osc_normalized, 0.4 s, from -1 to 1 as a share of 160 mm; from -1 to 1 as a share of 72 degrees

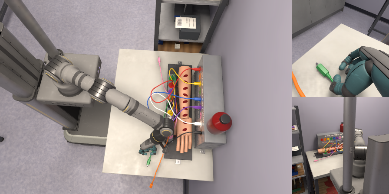R 489 -321 845, 19 -45 -87, -98 -8 -17, 6, tips 15 26 90, 15 53 91, 5 37 62. Base. Camera 489 -413 1901, -3 35 -94, 100 8 -1

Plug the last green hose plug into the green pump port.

[0.030, -0.068, -0.114, -0.004, 0.000, 0.015, 0.86, 0.000, 0.000, 0.000, 0.000, 0.000, 0.000, 0.000, 0.000, 0.000, 0.000, 0.000, 0.000]
